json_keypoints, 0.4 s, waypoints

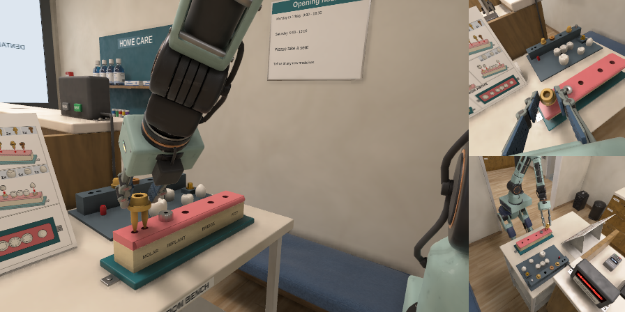R 510 -25 143, 64 -32 -69, -44 -90 1, 38. Camera 130 314 315, 49 -85 -20, -86 -50 4
{"arm": {"points": [432.9, 13.3, 225.8, 523.2, 0.7, 142.5, 497.5, -51.5, 142.9]}}

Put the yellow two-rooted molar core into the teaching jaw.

{"arm": {"points": [433.1, 14.2, 198.1, 521.2, -2.4, 114.7, 499.9, -45.9, 115.0]}}
